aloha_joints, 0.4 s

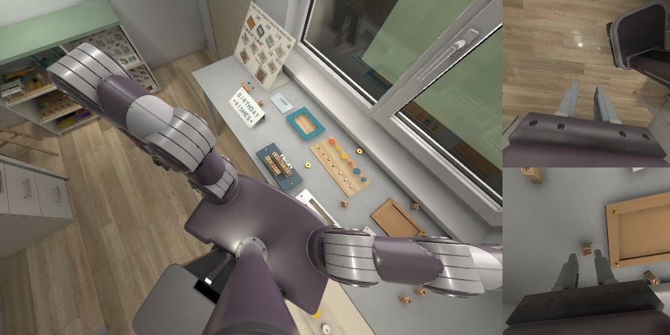R joints 64 74 9 44 0 52 -39, 302 -685 60, 0 0 -100, 42 91 0, 32. L joints 89 10 47 112 -1 12 61, 61 453 127, -1 -1 -100, -51 -86 1, 32. Torso joints 719. Base. Camera -11 27 818, 31 18 -93, 50 -87 0
[1.562, 0.168, 0.812, 1.958, -0.026, 0.210, 1.071, 0.34, 1.117, 1.294, 0.153, 0.775, 0.000, 0.915, -0.688, 0.34, 0.719, 0.000, 0.000, 0.000]

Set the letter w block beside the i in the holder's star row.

[1.562, 0.167, 0.812, 1.959, -0.026, 0.210, 1.072, 0.34, 1.120, 1.295, 0.161, 0.781, 0.001, 0.900, -0.701, 0.34, 0.719, 0.000, 0.000, 0.000]
